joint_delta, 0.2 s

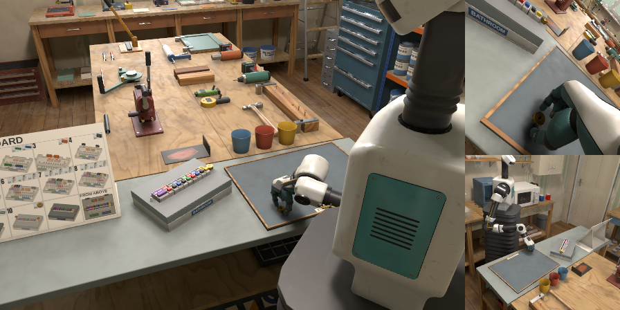R joints -21 18 121 -6 -69 40, 332 -339 26, 0 0 -100, 88 -47 0, 20, tips 15 22 125, 15 71 126, 6 43 74, -10 40 66, -21 39 59. Torso joints 454. Base. Camera -37 539 812, 45 -72 -53, -85 -53 -1

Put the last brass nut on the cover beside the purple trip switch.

R500499500499501500497t500503500i500497500m500500500r500500500l500499499 B500500500
